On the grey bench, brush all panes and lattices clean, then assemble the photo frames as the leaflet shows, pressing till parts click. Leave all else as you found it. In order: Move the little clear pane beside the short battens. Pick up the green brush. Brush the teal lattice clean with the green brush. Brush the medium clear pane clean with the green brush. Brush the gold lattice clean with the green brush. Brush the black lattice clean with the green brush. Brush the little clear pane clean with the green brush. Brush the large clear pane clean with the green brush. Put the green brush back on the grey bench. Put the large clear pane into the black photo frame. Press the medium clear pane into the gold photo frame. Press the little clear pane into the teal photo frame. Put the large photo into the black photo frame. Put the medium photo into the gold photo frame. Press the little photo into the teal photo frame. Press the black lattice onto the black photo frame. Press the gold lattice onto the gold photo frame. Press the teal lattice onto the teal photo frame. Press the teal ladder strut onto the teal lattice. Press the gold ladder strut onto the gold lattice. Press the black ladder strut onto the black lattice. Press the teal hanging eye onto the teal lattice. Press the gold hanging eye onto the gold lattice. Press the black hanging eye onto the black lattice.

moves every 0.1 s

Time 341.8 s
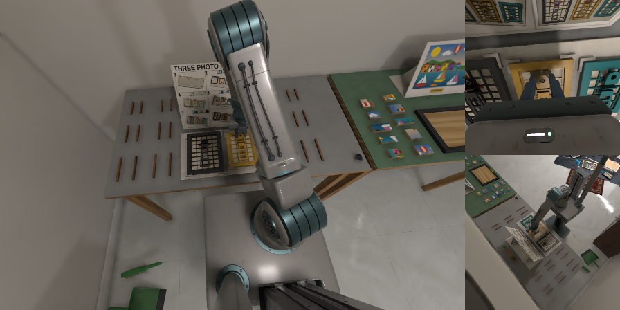C561 R506690381501600500599499513027e499552345 E494562

hold
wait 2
R501501500
hold
hold
R500503500
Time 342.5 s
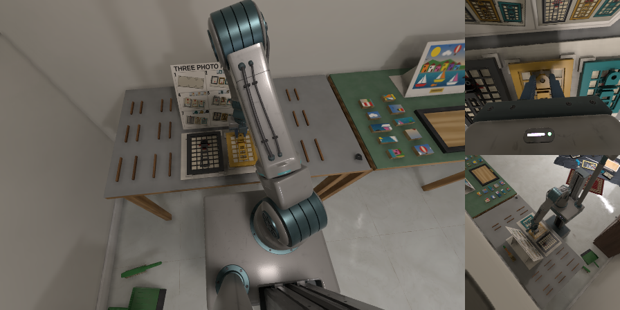C561 R506691381501600500599499513027e499552345 E494562

R500507499
R500509500
R501509500
R501506500
hold
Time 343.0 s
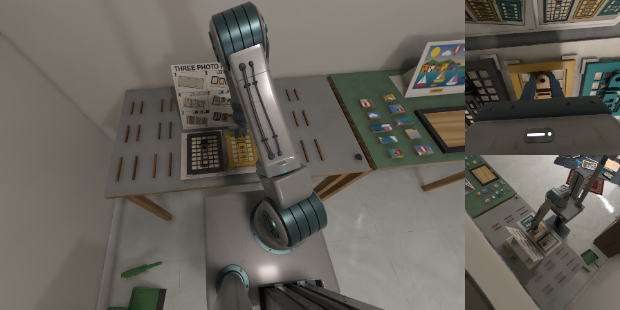C561 R505693382500600500599500513027e500554347 E494562

R501503500
R501501500
R501498500
R501495500
hold
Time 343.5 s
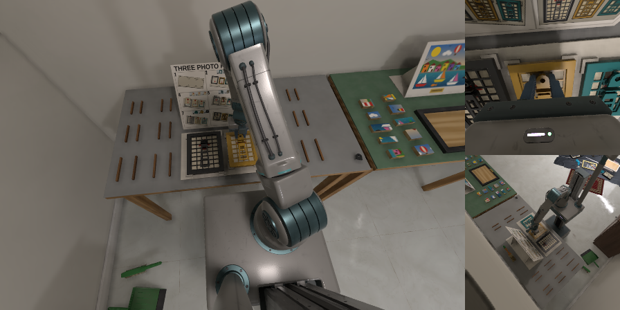C561 R505692381500600500599500513027e500553346 E494562

hold
R501499500
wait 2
R501502500
R501504500500500500516
hold
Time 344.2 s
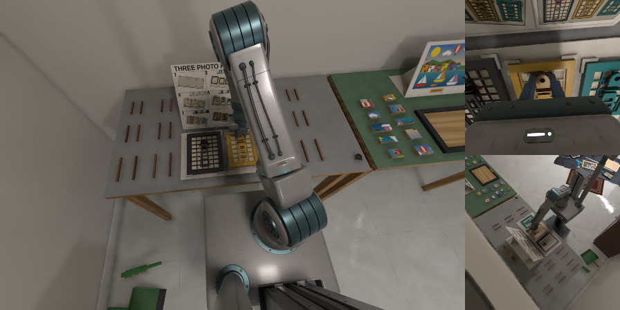C561 R506693381500600500599500513043e500553347 E494562

hold
hold
R500498500
R500488500
R500477500
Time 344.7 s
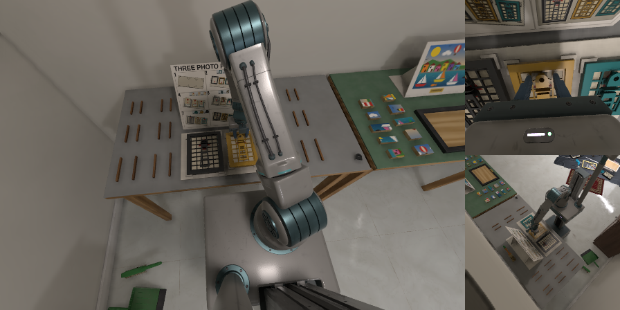C561 R506691381500600500599500513043e500552345 E494562

R499470500e493481480
R500472499
R500482500
R500493500
hold
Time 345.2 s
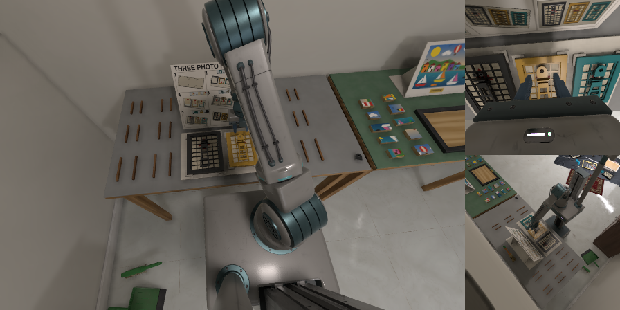C561 R506680381500600500599500513043e498545338 E494562

hold
R526498496500502500503
R552495491500505500500
R567494489500506500500
R565495488500505500500
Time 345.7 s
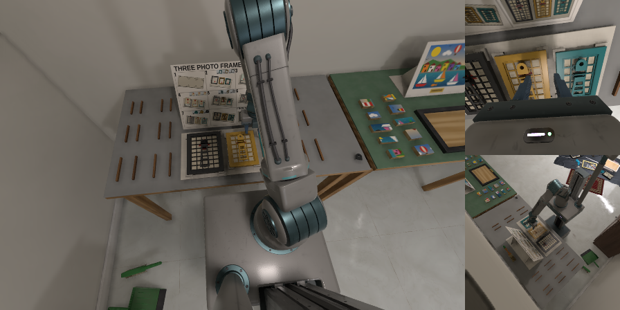C561 R519679379500600500600500508046e509542340 E494562

R563497488500505500500
R564497488500505500500
R565498489500505500500
R564499489499505499500e538501503
R564500489499505499500e537504503
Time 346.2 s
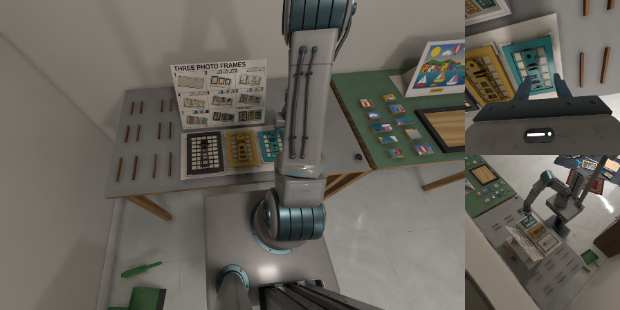C561 R552677374500600500600500499046e532540342 E494562

R564501489500505500500e538505502
R564502488500506500500e541507500
R564503489500506500500e540509500
R564504489500505500500
R564505488500505500500
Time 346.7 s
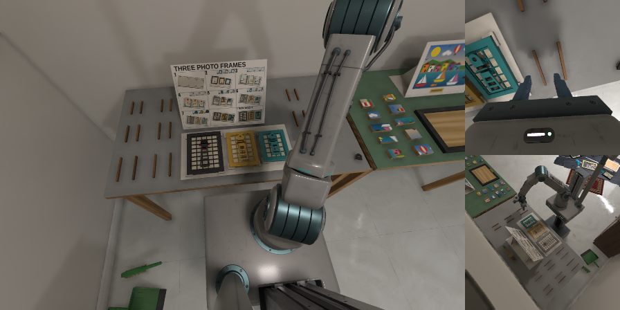C561 R588679368500600500599500489046e553544342 E494562

R564506488500505499500
R563507489500505499500
R562508489500505500500
R563509489500505500500
R562509489500505500500e535525498
